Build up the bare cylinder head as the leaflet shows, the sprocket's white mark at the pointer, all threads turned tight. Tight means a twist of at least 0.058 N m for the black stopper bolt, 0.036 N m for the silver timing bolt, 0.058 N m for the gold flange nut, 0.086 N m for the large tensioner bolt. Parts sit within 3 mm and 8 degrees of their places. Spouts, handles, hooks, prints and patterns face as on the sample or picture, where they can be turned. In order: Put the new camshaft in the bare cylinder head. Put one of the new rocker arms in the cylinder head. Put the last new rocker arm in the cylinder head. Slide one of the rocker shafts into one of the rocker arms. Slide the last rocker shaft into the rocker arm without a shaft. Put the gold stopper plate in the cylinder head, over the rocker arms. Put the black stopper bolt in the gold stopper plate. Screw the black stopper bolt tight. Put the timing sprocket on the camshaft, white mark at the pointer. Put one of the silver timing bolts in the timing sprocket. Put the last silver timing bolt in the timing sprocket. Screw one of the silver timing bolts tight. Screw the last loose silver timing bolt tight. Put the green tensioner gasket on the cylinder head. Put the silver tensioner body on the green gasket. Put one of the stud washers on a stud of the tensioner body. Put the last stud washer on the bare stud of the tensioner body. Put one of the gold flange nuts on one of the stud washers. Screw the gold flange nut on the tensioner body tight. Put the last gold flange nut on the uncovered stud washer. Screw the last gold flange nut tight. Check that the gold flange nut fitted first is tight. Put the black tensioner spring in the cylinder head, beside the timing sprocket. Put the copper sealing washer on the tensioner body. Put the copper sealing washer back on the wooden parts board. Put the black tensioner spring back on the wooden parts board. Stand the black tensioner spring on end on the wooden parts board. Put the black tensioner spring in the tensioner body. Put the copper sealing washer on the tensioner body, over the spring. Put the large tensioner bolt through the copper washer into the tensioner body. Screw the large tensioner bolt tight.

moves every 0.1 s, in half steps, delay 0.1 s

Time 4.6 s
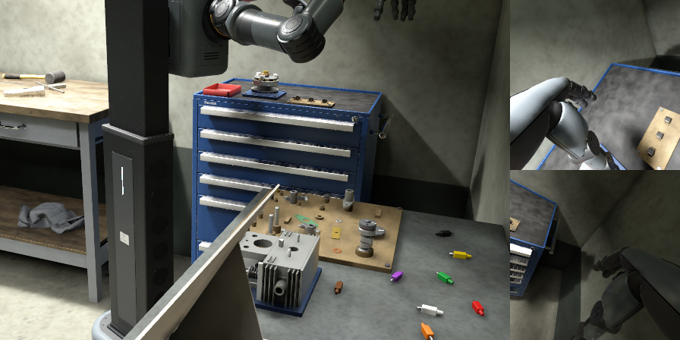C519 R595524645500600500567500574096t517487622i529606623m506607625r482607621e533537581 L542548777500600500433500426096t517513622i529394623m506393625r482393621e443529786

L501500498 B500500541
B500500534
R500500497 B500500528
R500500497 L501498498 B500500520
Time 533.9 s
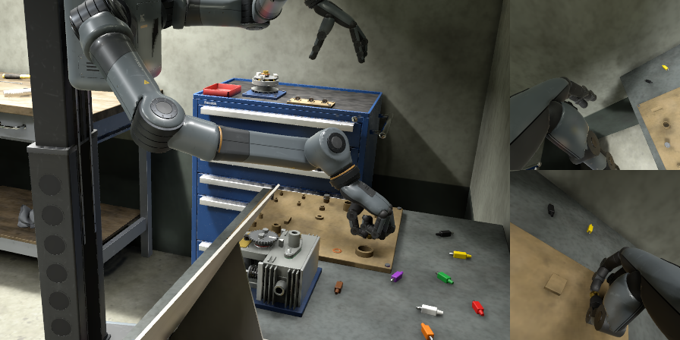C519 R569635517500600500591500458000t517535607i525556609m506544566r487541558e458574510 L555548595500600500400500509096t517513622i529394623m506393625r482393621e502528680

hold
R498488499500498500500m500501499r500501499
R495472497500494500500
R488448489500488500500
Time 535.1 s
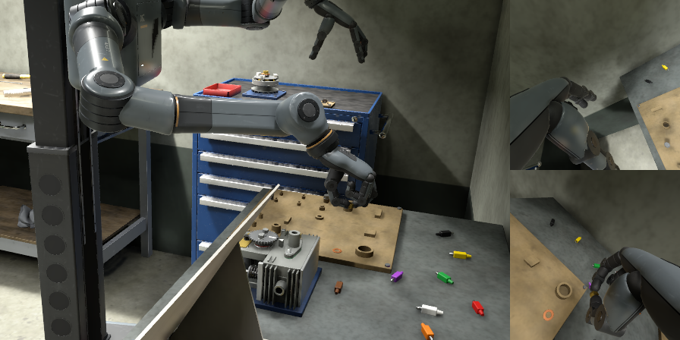C519 R553610499505600499599495490000t517535607i525556609m506545563r486543556e437558489 L555548595500600500400500509096t517513622i529394623m506393625r482393621e502528680

R431486424501474498500
R431492424501474498500
R432494423500472497500
R434504427500474497500
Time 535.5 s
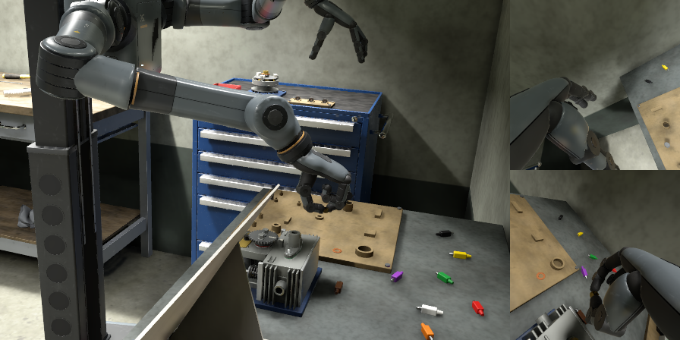C519 R539607483507600500599493509000t517535607i525556609m506545563r486543556e423543483 L555548595500600500400500509096t517513622i529394623m506393625r482393621e502528680

R438512432502474497500
R449528444502476497500
R463538459501480498500
R479536478500488500500
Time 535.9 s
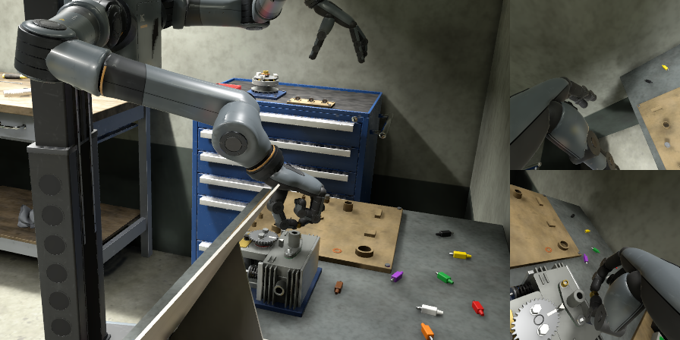C519 R526610469510599502596489528000t517535607i525556609m506545563r486543556e417539482 L555548596500600500400500509096t517513622i529394623m506393625r482393621e502528680

R493524493
hold
R499502502
hold
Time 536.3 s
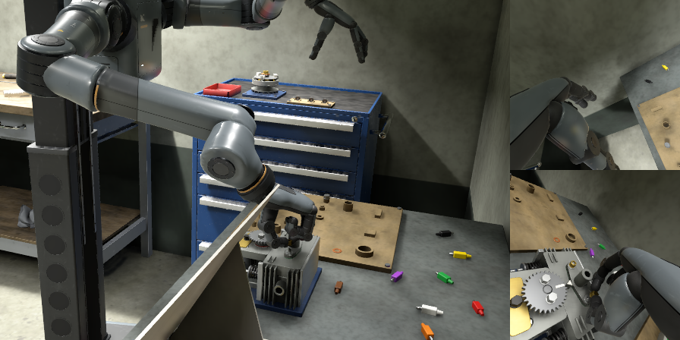C519 R523615466510599503594489533000t517535607i525556609m506545563r486543556e416544483 L555548595500600500400500509096t517513622i529394623m506393625r482393621e502528680

hold
R500502500
R500504500
R500506500
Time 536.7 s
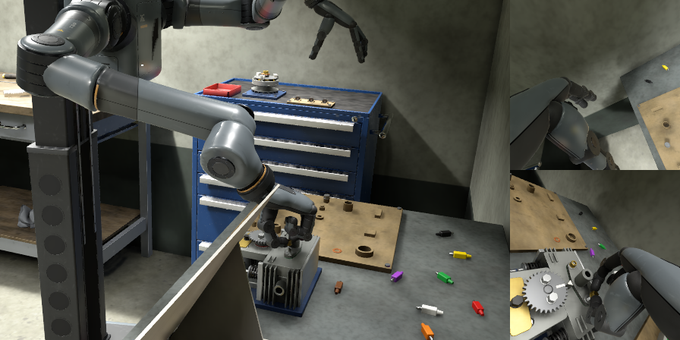C519 R523616466510599503594489533000t517535607i525556609m506545563r486543556e416544483 L555548595500600500400500509096t517513622i529394623m506393625r482393621e502528680

R500506500498498499500
R500506500
R500504500
R501502498
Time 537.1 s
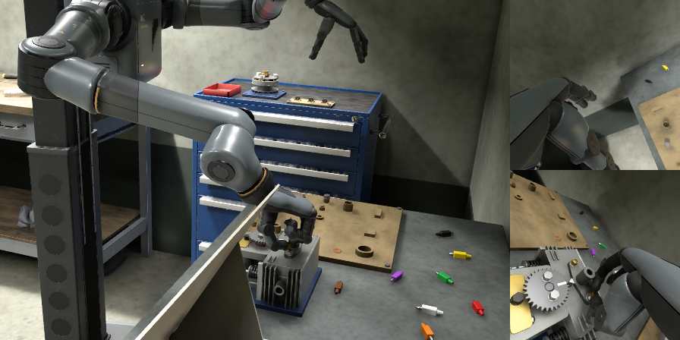C519 R523617466511599502594489534000t517535607i525556609m506545563r486543556e417545483 L555548595500600500400500509096t517513622i529394623m506393625r482393621e502528680

R503502500
hold
R502502501
R500504500
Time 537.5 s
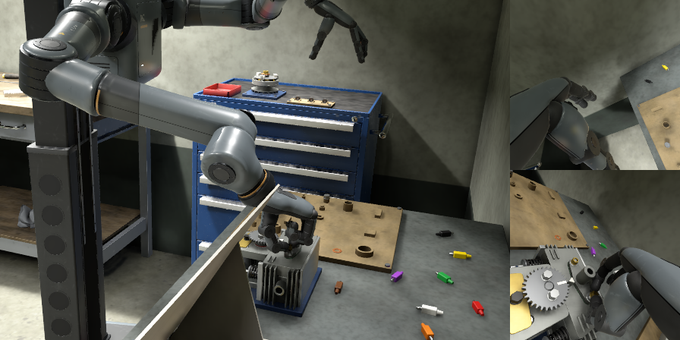C519 R523618466511599502594489534000t517535607i525556609m506545563r486543556e417546483 L555548595500600500400500509096t517513622i529394623m506393625r482393621e502528680

hold
R498504499
hold
hold
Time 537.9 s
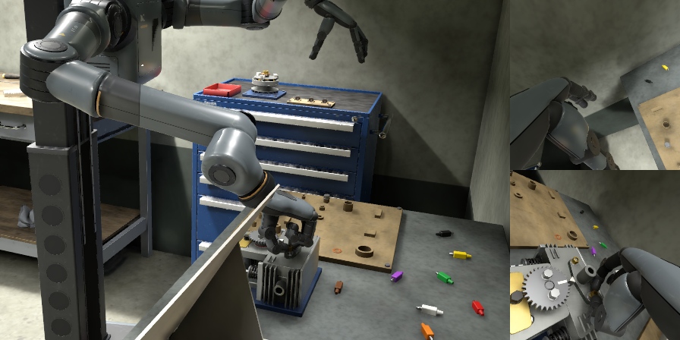C519 R524618466511599502594489534000t517535607i525556609m506545563r486543556e417546483 L555548596500600500400500509096t517513622i529394623m506393625r482393621e502528680

hold
R498502499500518500500t501506498i500493496
R498502499500538500500e486450492
R497502498500544500500i500492495
R496502499500544500500e491456496
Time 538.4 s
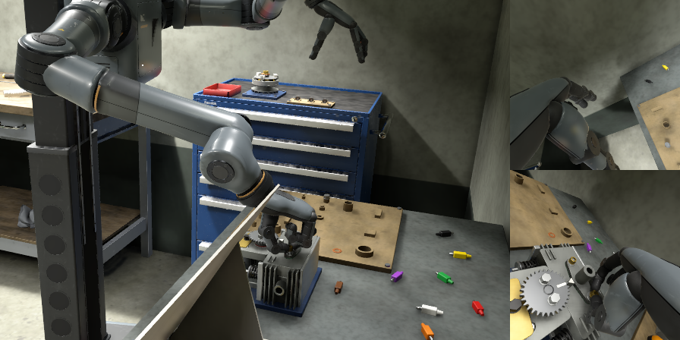C519 R524618465511599500597490521000t517535607i525556609m506545563r486543556e416542482 L555548596500600500400500509096t517513622i529394623m506393625r482393621e502528680

R497502500503544500500e477496501
R498502503503546500500
R498502503501550498500
R498502503498552499500
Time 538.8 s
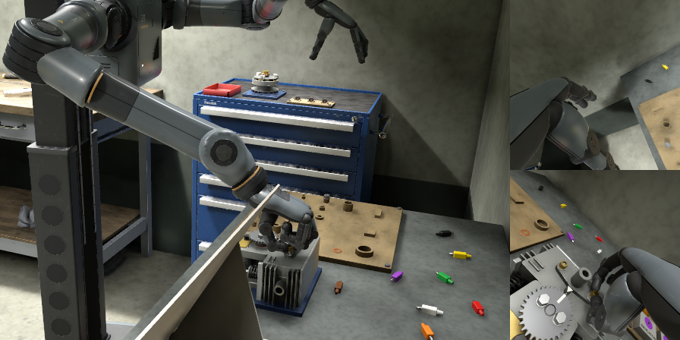C519 R523618465510599498599490488000t516535607i525556609m506545563r486543556e412540482 L555549596500600500400500509096t517513622i529394623m506393625r482393621e502529680

R496502502500558500500
R496502502500576500500
R497502500500596500500
R497500500498604499500
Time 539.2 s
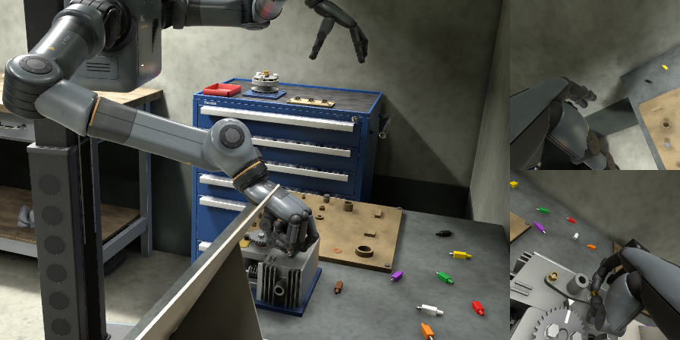C519 R522618465508599493583490446000t517535607i525555609m506545563r486543556e409557487 L555548595500600500400500509096t517513622i529394623m506393625r482393621e502528680

R497500500498606499500
R497500500500608500500e596558541
R499498502499598502500t501504498i499495497
R499498502499558502500t501502500i500499500
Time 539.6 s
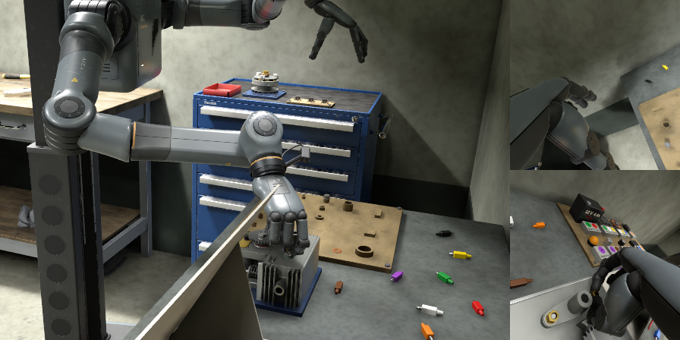C519 R522619465502599490521490403000t516535607i525554608m506545563r486543556e424573495 L555548596500600500400500509096t517513622i529394623m506393625r482393621e502528680

Rt502499500i500501500
R500500500t502499500i500502500
R500498500499496502500t502498500i500502500
R502496501499490502500t501497500i500503500
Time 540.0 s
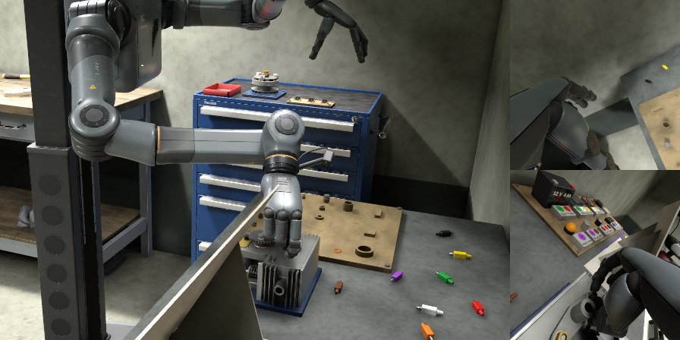C519 R521618465499599490497490401000t515534607i525556609m506545563r486543556e431576498 L555548595500600500400500509096t517513622i529394623m506393625r482393621e502528680

R503494500500478500500t501497500i500503500
R503494500510446497500t501497500
R501496498515414496500e412456462
R498496499510398497500t501500500i500502500m500499503r500499502
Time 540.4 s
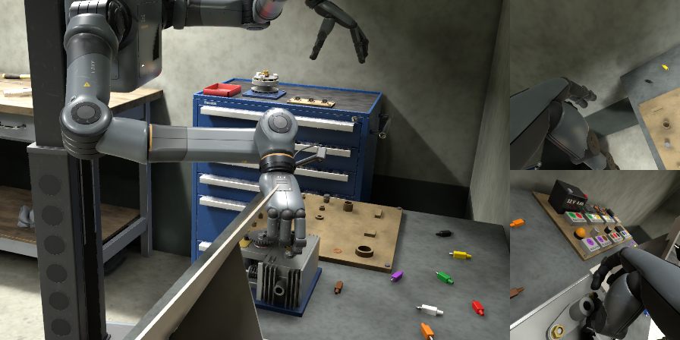C519 R522618465501600492517492402004t516531607i525559609m506545563r486543556e426574496 L556549596500600500400500509096t517513622i529394623m506393625r482393621e502529680

R500496500504394498500t501502500i500501500m500500506r500498506
R503498500501394498500m500500506r500498508
R504500501500396500500m500500506
R504498501500410500500m500500505r500500504
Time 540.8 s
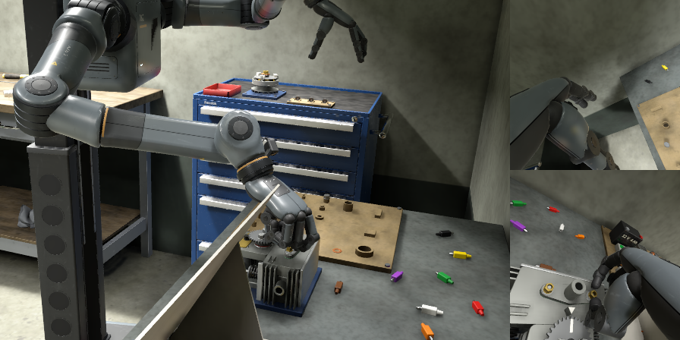C519 R522617465504600499580496441004t517532607i525560609m506544568r487541562e410561488 L555548595500600500400500509096t517513622i529394623m506393625r482393621e502528680

R501498498501424498500t500500501m500500504
R502496497501436498500m500500503r500500502
R501496498501460498500
hold
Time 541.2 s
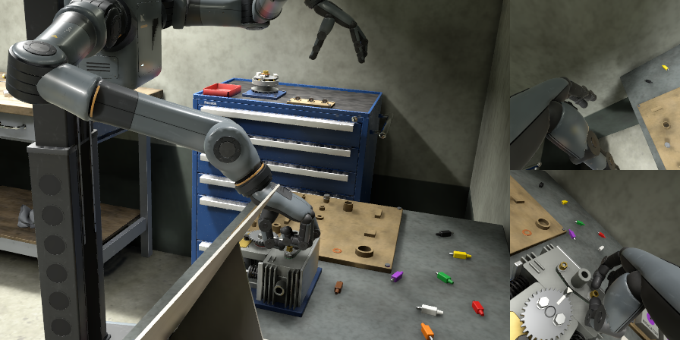C519 R523617465504600501600496496004t517532608i525560609m506544574r487541566e412547483 L555548595500600500400500509096t517513622i529394623m506393625r482393621e502528680

hold
R500498500500500500500
hold
hold
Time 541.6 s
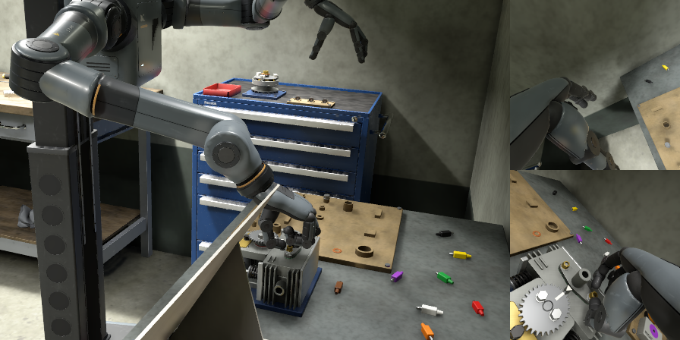C519 R523617466504600502600496502004t517532608i525560609m506544575r487540567e413546483 L555548596500600500400500509096t517513622i529394623m506393625r482393621e502528680

R500502497500472500500t501503500i500497500
R502502497500444500500t500505500i499495500
R504500501501438498500i500497500
R503502502501460498500t500504500i500501500
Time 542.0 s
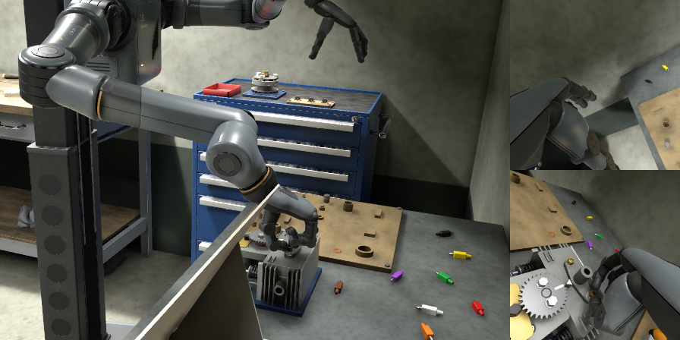C519 R523617465504600503596495527000t517535608i525558609m506544575r487540567e416549484 L555548596500600500400500509096t517513622i529394623m506393625r482393621e502528680

Rt501501498i500497498
Rt501503497i499495497m500500498r500500498
R499500502497506500500t501504497m500500497r500500497
R498502499497530500500i500495498m500500497
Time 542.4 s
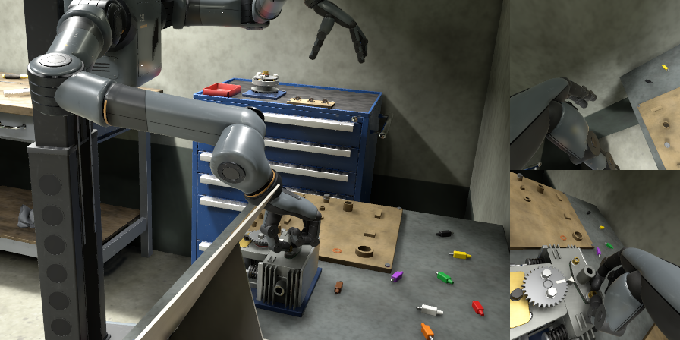C519 R523617465504600504592494538000t517535607i525557608m506544574r487541565e420552485 L555548595500600500400500509096t517513622i529394623m506393625r482393621e502528680

R497502498499554502500t501506498m500500497r500500497
R497502498500566500500i499494498m500500497r500500497e464464492
R497502500501568498500t502507497i500494497m500500497r500500497e462504502
R498504503501568498500i500493497m500500497r500500497e464552516
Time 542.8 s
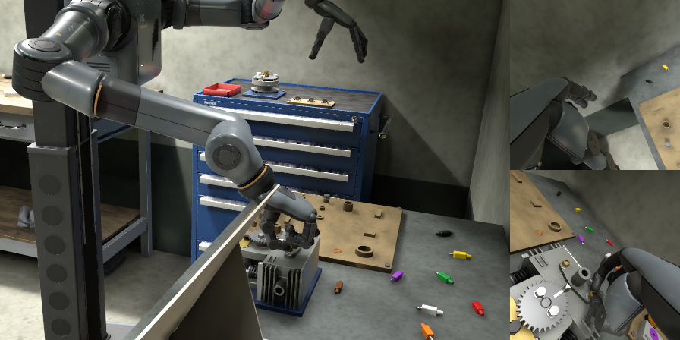C519 R523617465504600501600496500000t516535607i525557609m506544570r487541562e414546483 L555548596500600500400500509096t517513622i529394623m506393625r482393621e502528680

R499504502501570498500t502508496i499493496m500500497
R497504500500582500500i499492496m500500497r500501498
R497502500500598500500t502509496i499492495
R497502500498608499500t503510496m500501498r500501498
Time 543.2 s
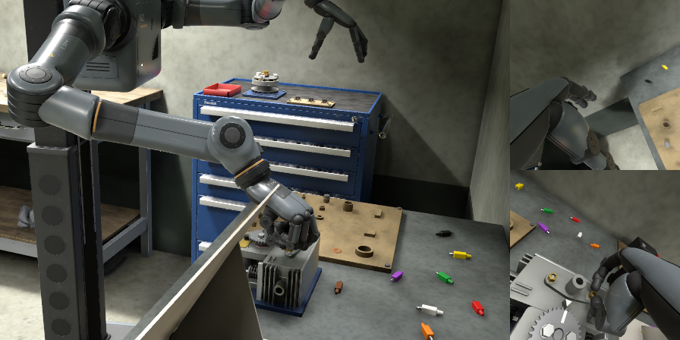C519 R522617465505600499584496447000t516535607i525557609m506544566r487541559e409558487 L555548596500600500400500509096t517513622i529394623m506393625r482393621e502528680

R497502500498610499500
R498502499500612500500
R500502500500608500500t503509495i499493496m500500499r500501499
R502502501499576502500t502504498i500498499
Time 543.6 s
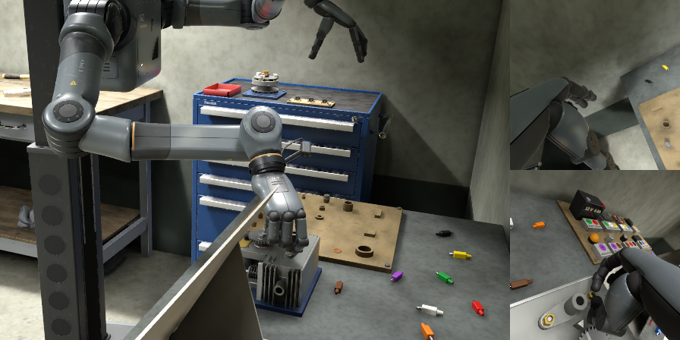C519 R521617465503600496520496402000t515535608i525555608m506545564r487542557e421574496 L555548596500600500400500509096t517513622i529394623m506393625r482393621e502528680

R503500500499534502500t501500500i500501501m500500501r500500501
Rt500499500i500502501m500500501r500499501
R501498498500498500500t501498500i500503500e500494493
R501498498500466500500t501497500i500504500e468484480
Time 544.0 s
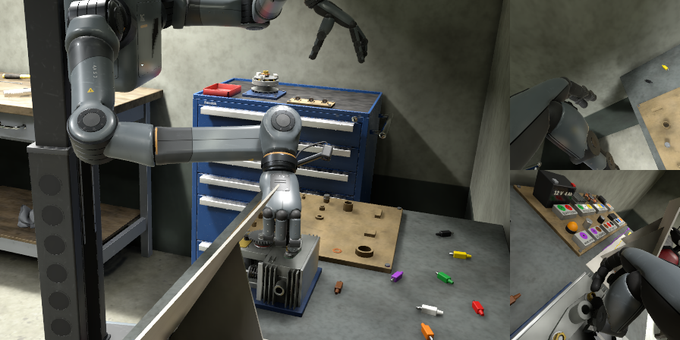C519 R521617465502600495496495400000t514534608i525556608m506545565r487542558e431578500 L555548595500600500400500509096t517513622i529394623m506393625r482393621e502528680

R502500497499424502500
R501500498500398500500
R500498500500390500500t501499500e414440459
R503498500501388498500
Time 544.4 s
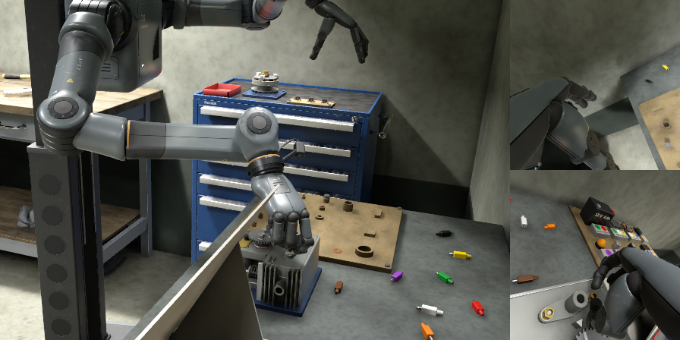C519 R522617465504600497550495413004t515531608i525559608m506545565r487542558e419573494 L555548596500600500400500509096t517513622i529394623m506393625r482393621e502528680

R504500501501388498500t501500500i500501500m500499505r500499504
R504498501501400498500t501501500m500500506r500499505
R504496498501418498500m500500506r500499506
R502496497501426498500i500500501m500500506r500500506
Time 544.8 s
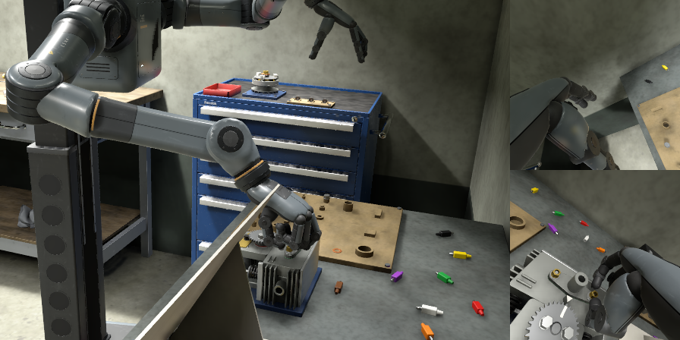C519 R523617465504600500596496472004t517531608i525560608m506544570r487541562e409557486 L555548595500600500400500509096t517513622i529394623m506393625r482393621e502529680

R502498497500430497500t501505500i500496501r500500504
R502498497500430500500t500505500
R503500500500430500500i499495500
R502500504501448498500t500503500i500500499
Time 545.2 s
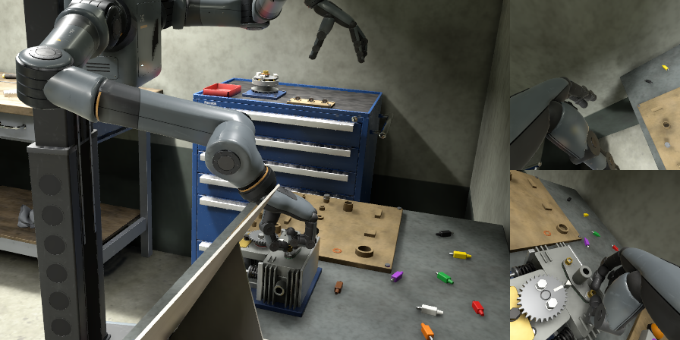C519 R523617465504600503597495523000t517536608i525558610m506544575r487540566e415550484 L555548596500600500400500509096t517513622i529394623m506393625r482393621e502529680

Rt500498500i500498499
R499502502t501503498i500495498m500500499r500500499
Rt501504497i499494497m500500497r500500497
R500502500499502502500t501503498i500496498
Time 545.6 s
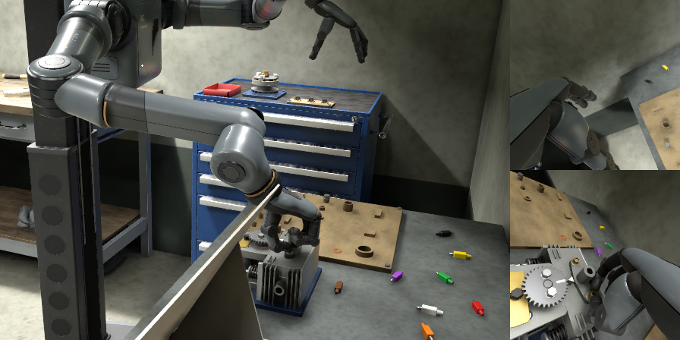C519 R523617465505600504592494539000t517536607i525556609m506544574r487541566e420553485 L555548595500600500400500509096t517513622i529394623m506393625r482393621e502528680

R500502500500504500500t501504498m500500497r500500497
R498502499500524500500t501505498i499495498m500500497r500500497
R497502498499550502500i500494497m500500497r500500497
R496502499500566500500t502507497m500500497r500500497e459470493
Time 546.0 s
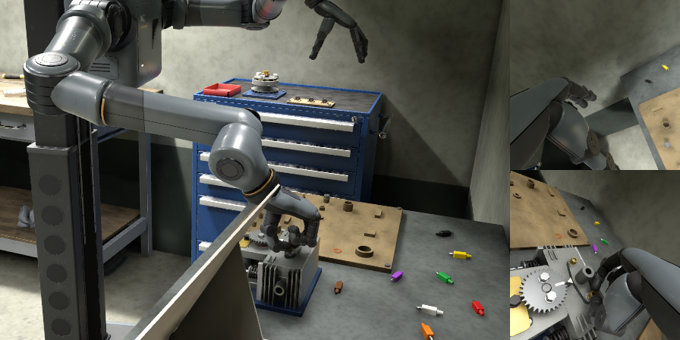C519 R523617465504600503596495527000t517535607i525556609m506544570r487541562e418552485 L555548596500600500400500509096t517513622i529394623m506393625r482393621e502528680

R494502501501572498500i500493496m500500497r500501498e459502503
R496502502501574498500t502508497m500500497
R498502503501574498500i500492496r500501499
R498502503500586500500t502509496i499491495m500500498r500501498
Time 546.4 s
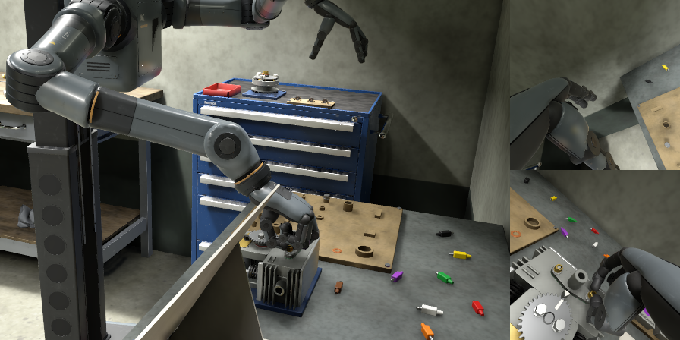C519 R523617465505600501596495474000t517536607i525556609m506544566r487541559e410551485 L555548595500600500400500509096t517513622i529394623m506393625r482393621e502528680

R498502503500600500500
R499502502498608499500
R499502502498608499500
R500502500498610499500m500501499r500501499
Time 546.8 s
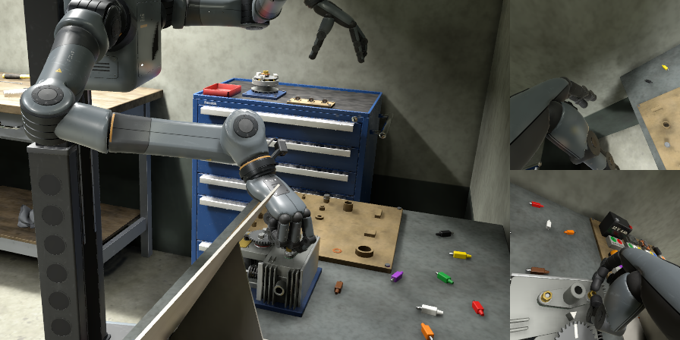C519 R522617465504600497555495417000t517536607i525556609m506544565r487542557e413567491 L555548596500600500400500509096t517513622i529394623m506393625r482393621e502528680

R500502500500608500500t502508496e598546542
R500500500500572500500t501504498i500497498r500499500
R501500498499530502500t501500500i500501500m500499501r500499501
R501498498t501499500i500502500
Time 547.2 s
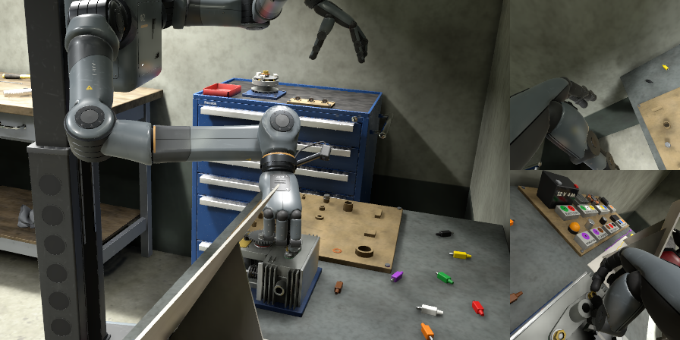C519 R521617466502600495497495400000t515535607i525556609m506545564r487542557e430577499 L555549596500600500400500509096t517513622i529394623m506393625r482393621e502528680

R501496498500496500500t501498500i500503500
R502498497500462500500t501498500i500503500
R505500496500422500500t501498500i500503500
R502498497500398500500t501498500e410452458
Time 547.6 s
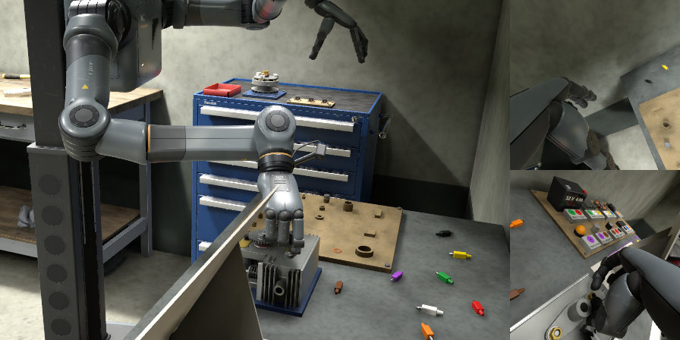C519 R522617465502600495515495401002t516533607i525559609m506544565r487542558e427576498 L555549596500600500400500509096t517513622i529394623m506393625r482393621e502528680

R501498498500390500500
R500498500501388498500t501499500
R504498501501390498500t500501500i500501500m500500504r500499503e458414463
R504496501500402497500m500500506r500499505
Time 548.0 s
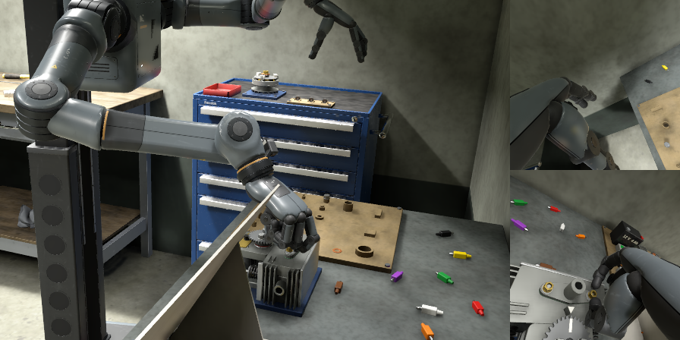C519 R522618465504600499581496442004t517531607i525560609m506544565r487542558e411565490 L555548595500600500400500509096t517513622i529394623m506393625r482393621e502529680

R506496499500420497500m500500506r500498506
R503498500501430498500m500500505r500499505
R502496497501450498500m500500504r500500504
R501496498501478498500
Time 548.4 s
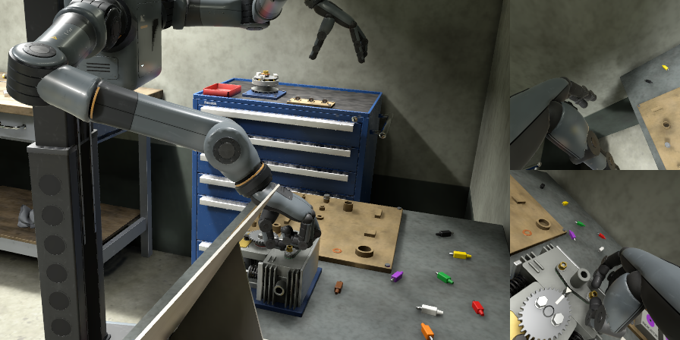C519 R523617465505600501600495497003t517532607i525561609m506544573r487540565e412548484 L555548596500600500400500509096t517513622i529394623m506393625r482393621e502529680

hold
Rm500500501
R500498500500500500500i500499500
R500500500500482500500t501504500i500495500
R500502500499454502500
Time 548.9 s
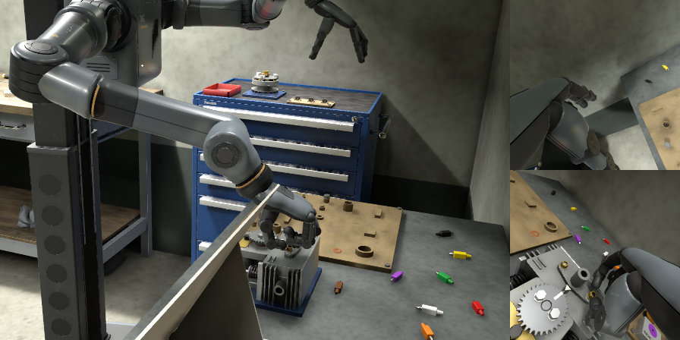C519 R523617465505600502600495502003t517532607i525561609m506544575r487541566e413547483 L555548596500600500400500509096t517513622i529394623m506393625r482393621e502529680

R502502501499436502500i499495500
R503502502500450500500t500503501i500500499
R502504501501476498500t500500499i500498498
R500502500500496500500t501503498i500496498m500500498r500500498
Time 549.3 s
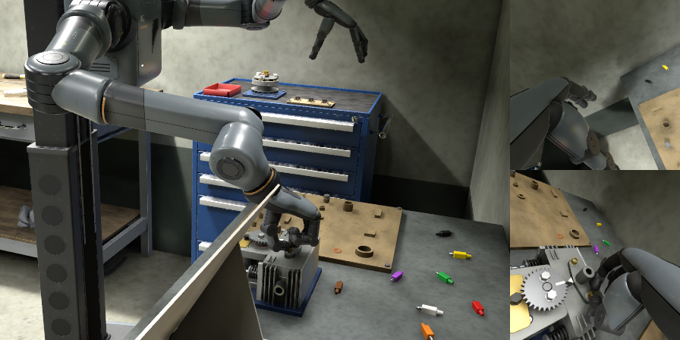C519 R523617465504600503593495537000t517535608i525557609m506544575r487541566e419552485 L555548595500600500400500509096t517513622i529394623m506393625r482393621e502529680

Rt501504497m500500497r500500497
R498502499499522502500t501505498i500495498m500500497
R497502498500550500500t501504498i500496498m500500497r500500497
R496502499500566500500t501505498i500496498m500500497r500500497e459468493
